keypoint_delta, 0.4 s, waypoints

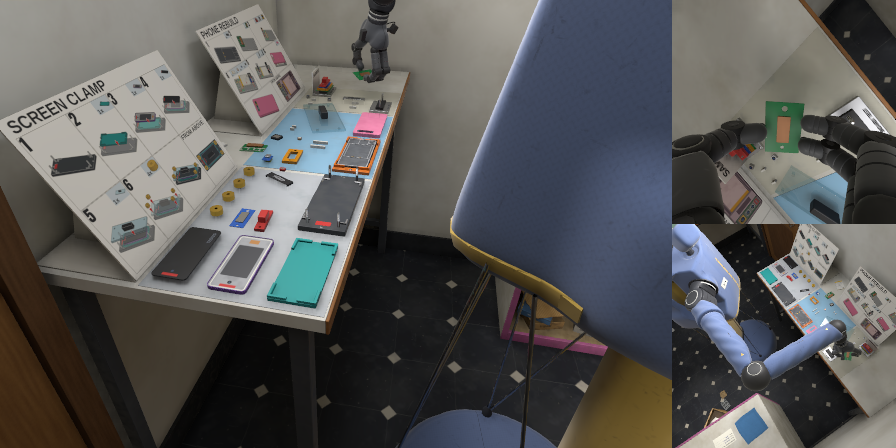R 95 426 1474, -15 96 25, 49 29 -82, 38, tips 0 -32 159, 15 28 160, -15 28 160. Base. Camera 1366, 0 56 83, 100 0 0

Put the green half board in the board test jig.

R497498458510518444522496490t500506498i500496499m500495498 B500500500
